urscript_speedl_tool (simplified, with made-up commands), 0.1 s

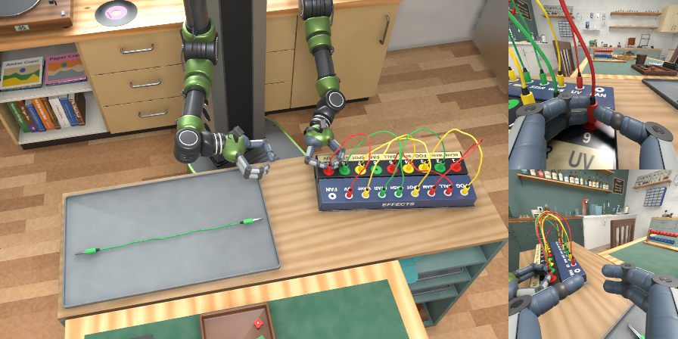R 43 1103 816, 88 16 -44, -43 -8 -90, 23, tips 0 -20 129, 12 19 131, -12 20 131. L 219 1206 879, 21 12 -97, -98 7 -21, 4, tips 0 9 127, 12 -12 131, -12 -12 131. Base. Camera 1269, 0 81 59, 100 0 0

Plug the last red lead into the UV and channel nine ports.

right: speedl(in_tool([0.000, 0.000, 0.000, 0.00, 0.00, 0.00]), a=5)
right: rq_move(210)
right: set_thumb([0.000, 0.000, 0.000])
right: set_index([0.000, 0.000, 0.000])
right: set_middle([0.000, 0.000, 0.000])
left: speedl(in_tool([0.029, -0.005, -0.001, 0.00, 0.00, 0.00]), a=5)
left: rq_move(255)
left: set_thumb([0.000, 0.040, 0.030])
left: set_index([0.000, -0.034, 0.031])
left: set_middle([0.000, -0.046, 0.032])
set_base([0.000, 0.000, 0.00])
